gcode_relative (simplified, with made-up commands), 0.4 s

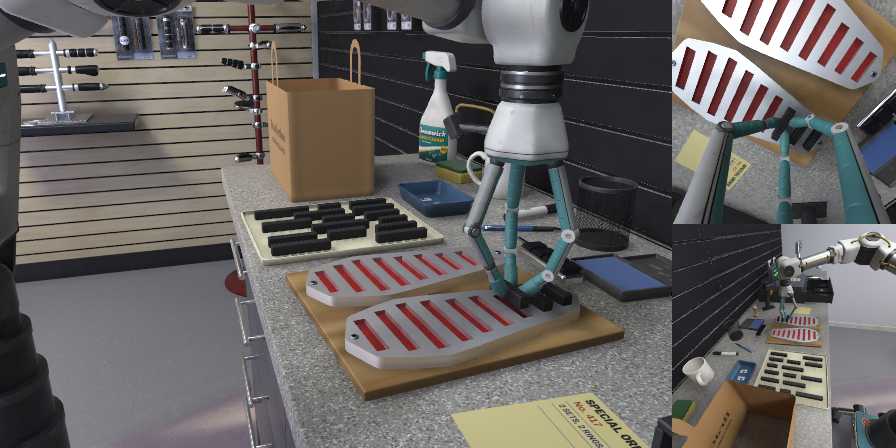R 705 -298 50, 0 -1 -100, 98 20 0, 13, tips 0 -12 200, 11 8 200, -11 8 200. Base. Camera 433 -833 323, 13 94 -33, 99 -14 -1

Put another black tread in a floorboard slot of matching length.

G91 G1 X2.6 Y-1.6 Z-1.7 A0.0 B0.0 C0.0 S0.6
